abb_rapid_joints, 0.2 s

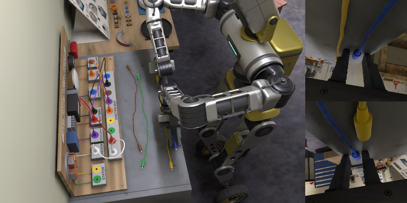R joints 94 26 -129 115 82 -103 6, 322 -259 15, -7 -74 -67, 100 -9 0, 20. L joints 94 7 -127 101 86 -102 -1, 367 166 15, 7 74 -67, -100 10 0, 23. Torso joints 464. Base. Camera 600 775 1174, -14 -58 -81, -97 24 -1
T_ROB_R: MoveAbsJ [94.1,26.0,-128.9,114.7,81.8,-102.8,6.1], vmax, fine, tool0;
T_ROB_R: g_MoveTo 20.1;
T_ROB_L: MoveAbsJ [94.3,7.0,-127.0,101.1,85.6,-101.6,-1.4], vmax, fine, tool0;
T_ROB_L: g_MoveTo 22.9;
Set_torso [463.5];
Set_base [0.0,0.0,0.0];

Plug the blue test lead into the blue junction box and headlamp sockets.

T_ROB_R: MoveAbsJ [94.0,26.0,-128.9,114.6,81.6,-102.7,6.1], vmax, fine, tool0;
T_ROB_R: g_MoveTo 0.0;
T_ROB_L: MoveAbsJ [94.1,6.9,-127.0,100.8,85.7,-101.6,-1.8], vmax, fine, tool0;
T_ROB_L: g_MoveTo 0.0;
